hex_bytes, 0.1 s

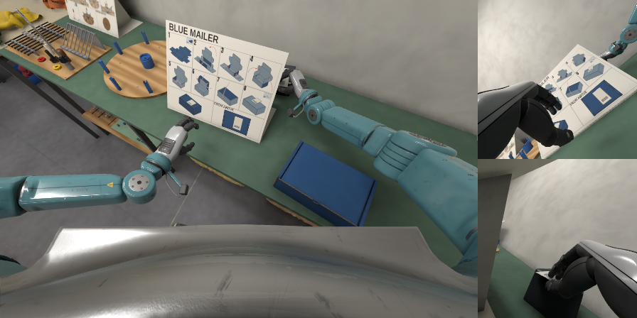R 161 485 585, -48 63 61, -2 -70 71, 9, tips 15 33 125, 21 53 126, 4 60 126. L -148 465 321, 23 72 66, -23 69 -68, 44, tips 15 -18 125, 21 -76 125, 4 -76 125. Base. Head 0 63. Camera 1367, 0 89 45, 100 0 0

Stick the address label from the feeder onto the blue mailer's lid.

800800800800800800FCC7FF8377F57F47E17F58007E98008008008008008008008AD800800800800800800800800800800800800800800
